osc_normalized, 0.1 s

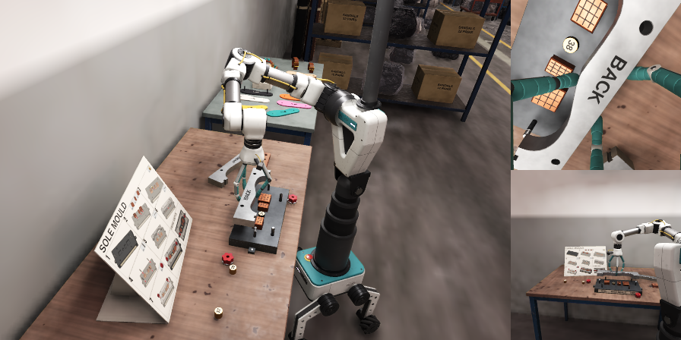R 468 24 109, 0 0 -100, 84 -54 0, 64, tips 0 -28 197, 37 23 200, -36 23 200. Base. Camera 876 993 900, -34 -77 -55, -93 36 7

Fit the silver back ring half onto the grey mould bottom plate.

[-0.001, 0.004, -0.019, 0.000, 0.000, 0.000, 0.44, 0.000, 0.000, 0.000, 0.000, 0.000, 0.000, 0.000, 0.000, 0.000, 0.000, 0.000, 0.000]
